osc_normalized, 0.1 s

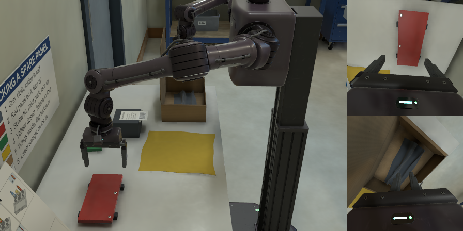R 302 -330 953, 0 0 -100, -77 -64 0, 22. L 544 358 947, -1 -1 -100, 100 0 -1, 110. Base. Camera 279 1388 1714, 4 -87 -50, -100 -4 0

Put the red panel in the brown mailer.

[0.000, 0.000, 0.000, 0.000, 0.000, 0.000, 0.59, 0.036, 0.037, -0.081, 0.000, 0.000, 0.000, -1.00, 0.000, 0.000, 0.000]
